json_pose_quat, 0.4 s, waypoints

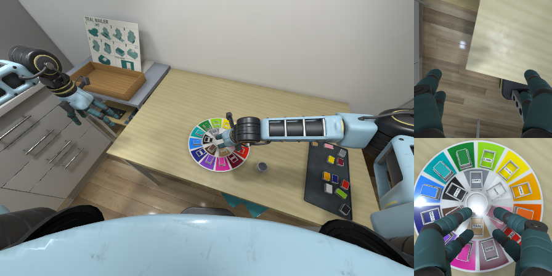R 439 -66 84, 39 16 -91, 37 -93 0, 29, tips 19 -23 131, 19 22 131, -19 22 131, -19 -22 131. L 439 445 194, 0 0 -100, 0 -100 0, 112, tips 19 66 131, 19 -66 131, -19 -66 131, -19 66 131. Base. Camera 122 6 610, 52 3 -85, 5 -100 0
{"right": {"position": [0.439, -0.066, 0.084], "rotation": [0.042, -0.959, -0.181, -0.212], "gripper": 0.029, "thumb": [0.019, -0.023, 0.131], "index": [0.019, 0.022, 0.131], "middle": [-0.019, 0.022, 0.131], "ring": [-0.019, -0.022, 0.131]}, "left": {"position": [0.439, 0.445, 0.194], "rotation": [0.001, 1.000, 0.000, -0.001], "gripper": 0.112, "thumb": [0.019, 0.066, 0.131], "index": [0.019, -0.066, 0.131], "middle": [-0.019, -0.066, 0.131], "ring": [-0.019, 0.066, 0.131]}, "base": [0.000, 0.000, 0.000]}

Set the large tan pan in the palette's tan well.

{"right": {"position": [0.467, -0.236, 0.103], "rotation": [0.021, -0.972, -0.088, -0.215], "index": [0.019, 0.023, 0.131], "middle": [-0.019, 0.023, 0.131], "ring": [-0.019, -0.023, 0.131]}, "left": {"position": [0.439, 0.444, 0.195], "rotation": [0.000, 1.000, 0.000, -0.001]}}
